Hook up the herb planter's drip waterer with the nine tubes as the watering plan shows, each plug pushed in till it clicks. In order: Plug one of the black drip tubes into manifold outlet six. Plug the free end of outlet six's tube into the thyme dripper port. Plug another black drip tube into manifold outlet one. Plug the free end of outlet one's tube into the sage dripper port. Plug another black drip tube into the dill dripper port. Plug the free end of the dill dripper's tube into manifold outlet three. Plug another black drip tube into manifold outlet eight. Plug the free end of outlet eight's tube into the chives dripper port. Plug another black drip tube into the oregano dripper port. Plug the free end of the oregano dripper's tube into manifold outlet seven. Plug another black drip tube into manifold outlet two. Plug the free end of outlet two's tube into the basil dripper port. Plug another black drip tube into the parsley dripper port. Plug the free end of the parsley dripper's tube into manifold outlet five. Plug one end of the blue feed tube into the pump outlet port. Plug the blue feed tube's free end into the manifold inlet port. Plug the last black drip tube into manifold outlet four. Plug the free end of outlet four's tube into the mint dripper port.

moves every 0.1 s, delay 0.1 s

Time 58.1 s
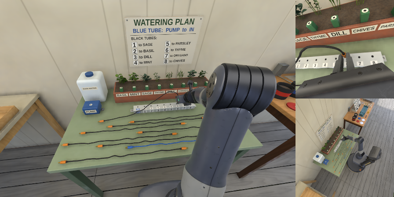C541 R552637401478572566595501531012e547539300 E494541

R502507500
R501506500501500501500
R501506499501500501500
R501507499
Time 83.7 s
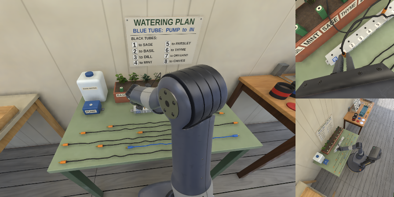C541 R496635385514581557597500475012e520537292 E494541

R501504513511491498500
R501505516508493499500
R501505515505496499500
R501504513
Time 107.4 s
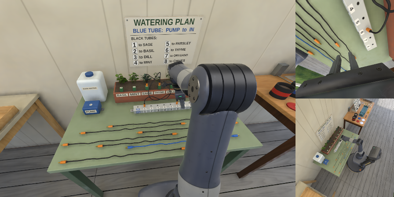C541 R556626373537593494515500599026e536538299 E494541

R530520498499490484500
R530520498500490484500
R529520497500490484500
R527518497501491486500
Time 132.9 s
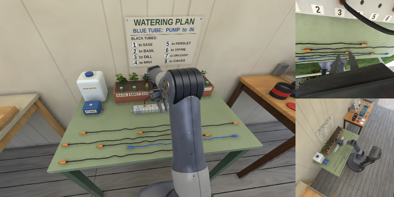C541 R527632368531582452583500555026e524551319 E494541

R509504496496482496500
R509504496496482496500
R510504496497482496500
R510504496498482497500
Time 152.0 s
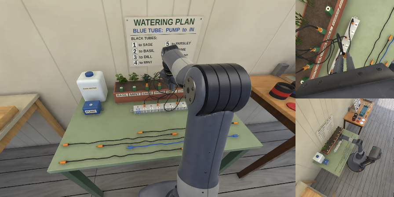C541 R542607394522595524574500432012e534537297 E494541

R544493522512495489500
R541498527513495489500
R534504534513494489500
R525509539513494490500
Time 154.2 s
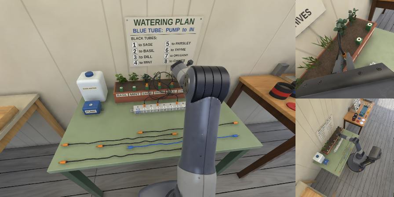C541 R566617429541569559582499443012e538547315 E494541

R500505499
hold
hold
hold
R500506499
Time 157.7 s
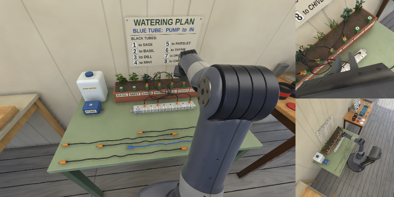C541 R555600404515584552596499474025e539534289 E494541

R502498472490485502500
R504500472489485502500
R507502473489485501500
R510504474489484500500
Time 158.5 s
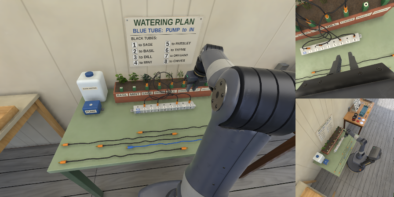C541 R562603381495597524598500521025e543534287 E494541

R521512487489485496500
R522513490490485496500
R523513492490485496500
R524514493490485495500
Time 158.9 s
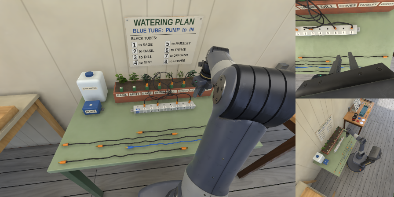C541 R572609376497600508590499543025e547536294 E494541

R524514494491485494500
R523513494491485494500
R524513494492485493500
R524514494492485492500
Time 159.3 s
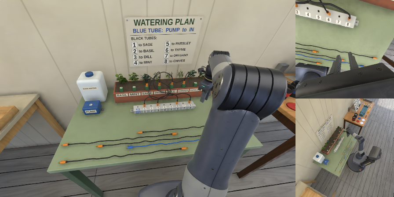C541 R582615373505600493577500563025e550540300 E494541

R523513494492485492500
R522513495493485492500
R523513495494485491500
R523514495494484491500
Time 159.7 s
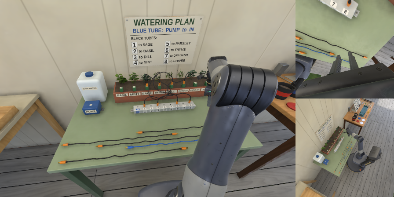C541 R593621371520597485561500580025e552542304 E494541

R522514495495485491500
R522513494495485490500
R523513494495484490500
R522513495496485490500
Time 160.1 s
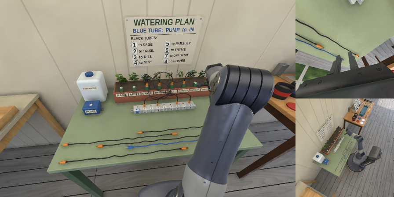C541 R603627369537591484540500592025e553542305 E494541

R522514495497485489500
R522513495498485489500
R522513494498485490500
R522513494499484489500
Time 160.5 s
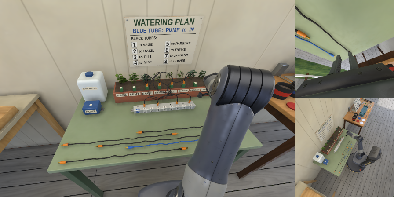C541 R613634367554584490518500598025e554542305 E494541

R522513494500484489500
R522513494500485489500
R520512495500488491500
R516510496501492494500
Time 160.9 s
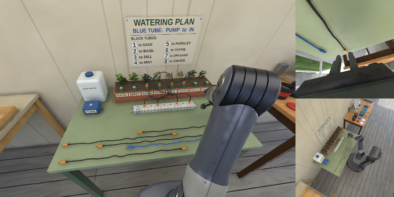C541 R623640365568574504495500600025e556542304 E494541

R511507496501496497500
R507505497500498499500
R504502499
hold
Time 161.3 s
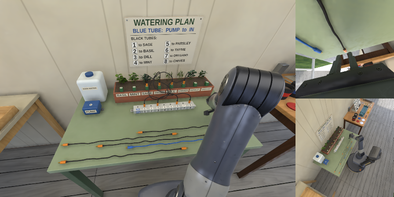C541 R627643364570571508488500599025e558543304 E494541

R500500499
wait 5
R500499500
hold
hold
hold
R505503501500500500497
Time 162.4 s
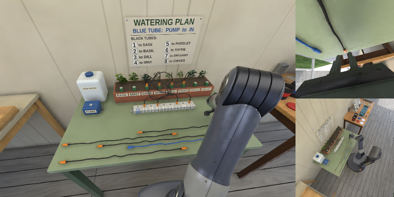C541 R627643364570571508488500599025e558543304 E494541

R512506501
R517507501
R518508502
R517509502
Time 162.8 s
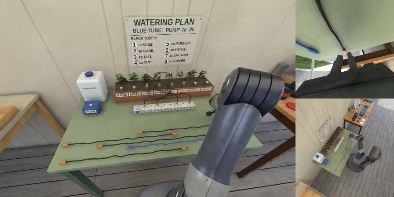C541 R633646365570571508488500599022e562546307 E494541

R513510501
R508509501
R504509500
R501507500
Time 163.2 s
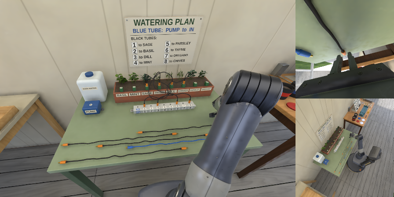C541 R638650365570571508488500599022e565549310 E494541

R500504499
R500502499
hold
hold
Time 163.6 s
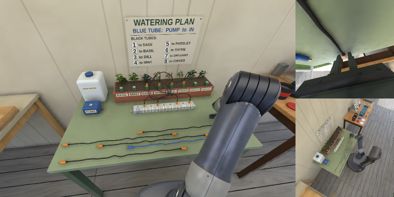C541 R638652365570571508488500599022e566550310 E494541

R499499500500499500478
hold
hold
hold
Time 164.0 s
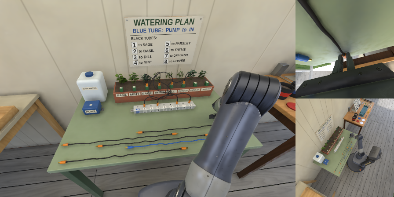C541 R638652365570571509488500599012e566549310 E494541

hold
hold
R499492501
R498483503500502501500
R497475504500506505500
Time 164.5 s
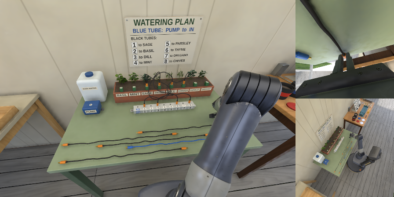C541 R638648366570571508489500599012e565548309 E494541

R497471506500509510500
R496470508500511514500
R496471510500512515500
R495472511501513514500
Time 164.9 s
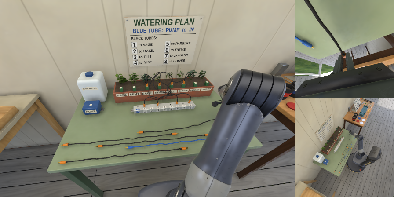C541 R636636370556583498505500600012e564547307 E494541

R493473513501513514500
R492474515502512514500
R492476516503512514500
R491478517504512514500
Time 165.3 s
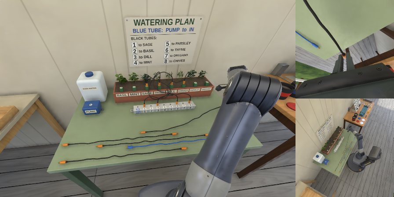C541 R633624376536593492524500597012e567551311 E494541

R490481518504512513500
R490483519504513513500
R490485520505513513500
R489486521506512513500
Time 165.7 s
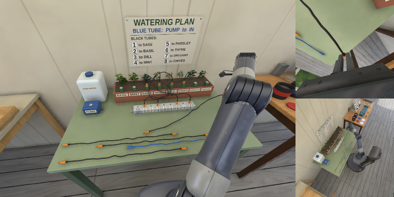C541 R628617385514599493542500591012e573559318 E494541

R488486521507512512500
R488487520508512512500
R488488520508512512500
R489489521509512512500
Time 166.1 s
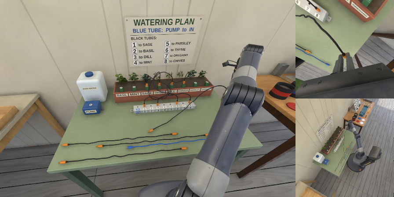C541 R623611394496600503558500581012e578569324 E494541

R489489521509513511500
R490490521509513511500
R490492522510512510500
R490495523511512510500
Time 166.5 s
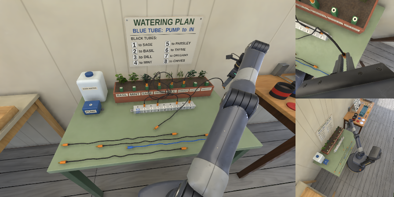C541 R618607404482596519573500569012e582577327 E494541

R490495522512513509500
R492498523512513509500
R493500523512512508500
R495505523512512507500
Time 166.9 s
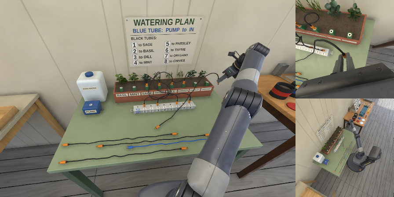C541 R614607415474588540584501554012e581571324 E494541

R495506522513513506500
R496507522514513506500
R496507521513512505500
R495508522511510504500
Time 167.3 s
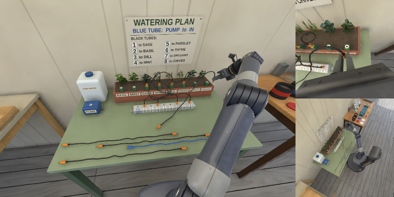C541 R613610425476576560593500537012e578565321 E494541

R495509522508507503500
R496507518504504501500
R497504513
R497503508
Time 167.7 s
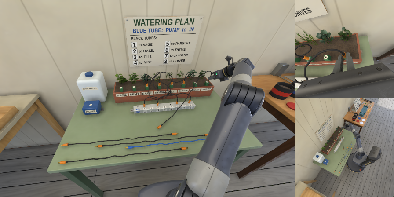C541 R611613433478571567595500530012e577567324 E494541

R498501504
hold
hold
hold
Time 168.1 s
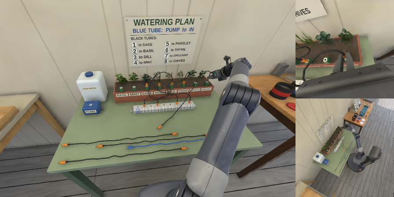C541 R611614435478571567595500530012e577568324 E494541

R500499499
hold
hold
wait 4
R500502499501500501500
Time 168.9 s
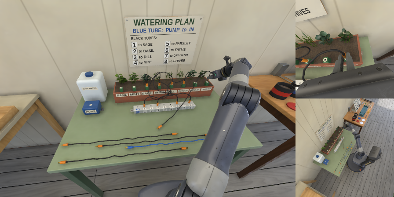C541 R611614435478571567595500530012e577568324 E494541

R500505499502500501500
R500507498502500501500
R499506498
R499506499
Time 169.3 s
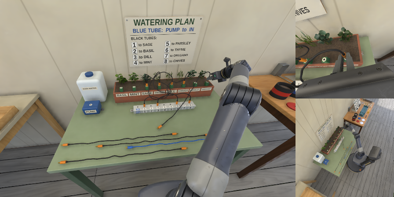C541 R611617434477569568595501530012e577568324 E494541

R500504500
R500504499
hold
hold
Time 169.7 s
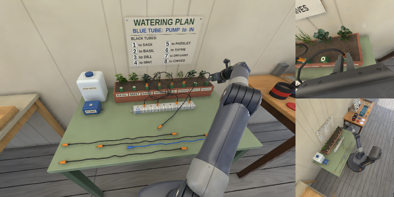C541 R611618434477569569595501531012e577568324 E494541

R499505499
R499509499
R500511499
R500512499
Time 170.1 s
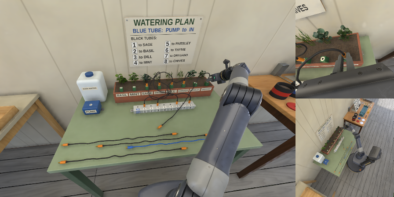C541 R611619435478568570595500530012e577568324 E494541

R500513499
hold
R499505499
R499502499
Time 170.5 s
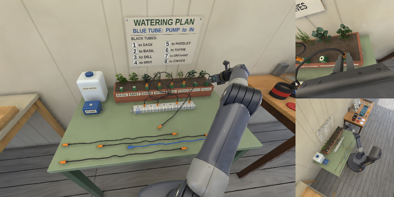C541 R611620435477568570595500530012e578568324 E494541

hold
hold
R500501499
R500501499499500500514
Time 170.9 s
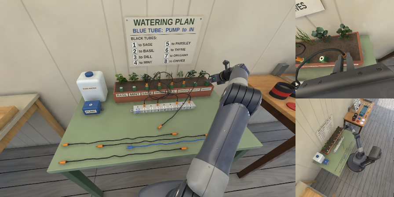C541 R611620434477569569595501530012e577568324 E494541

hold
hold
R499498499
R499497498
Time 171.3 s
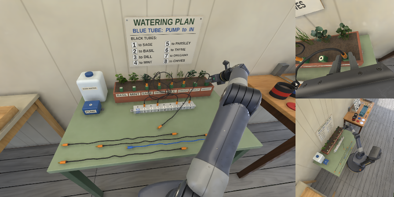C541 R611620434477569569595501530026e577568324 E494541

R501493493
R504488487
R506480480
R507475475
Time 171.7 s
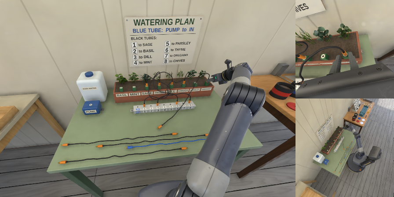C541 R612615429478569569595501530026e577564320 E494541

R509471468496503499500
R509471464492506498500
R509475461489509497500
R507482460486510497500
